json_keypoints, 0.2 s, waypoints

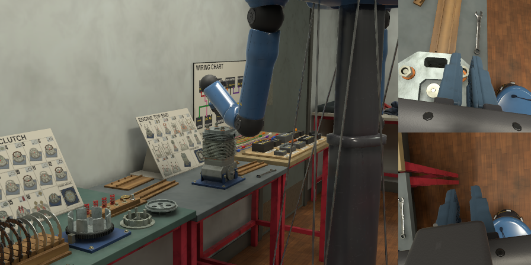R 365 -390 1063, 44 -26 -86, -74 -65 -18, 17. L 543 96 1050, 34 -62 -71, -87 -49 0, 12. Base. Camera -1344 1064 1349, 90 -39 -17, -40 -92 0
{"right": {"points": [311.8, -358.1, 1165.8, 378.8, -377.7, 1066.4, 351.1, -402.0, 1059.5]}, "left": {"points": [501.8, 170.5, 1134.7, 529.2, 88.6, 1049.8, 557.3, 104.4, 1049.7]}, "base": [0.0, 0.0, 0.000]}

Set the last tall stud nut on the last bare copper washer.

{"right": {"points": [311.9, -357.8, 1165.9, 378.8, -377.4, 1066.5, 351.1, -401.7, 1059.7]}, "left": {"points": [502.2, 170.7, 1126.0, 535.0, 92.0, 1041.0, 552.6, 101.9, 1041.0]}, "base": [0.1, 0.0, 0.000]}
